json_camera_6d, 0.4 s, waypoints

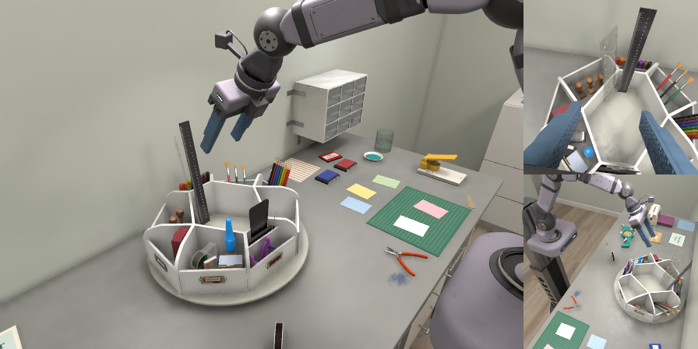R -85 -74 714, -40 52 76, 70 -37 62, 73. Camera 666, -1 -87 -50
{"arm": {"position": [-0.085, -0.074, 0.714], "rotation": [-0.599, -0.771, 0.216, 0.696, -0.367, 0.617], "gripper": 0.073}}

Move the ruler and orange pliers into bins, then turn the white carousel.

{"arm": {"position": [-0.162, -0.123, 0.845], "rotation": [-0.420, -0.905, -0.067, 0.695, -0.368, 0.618], "gripper": 0.056}}
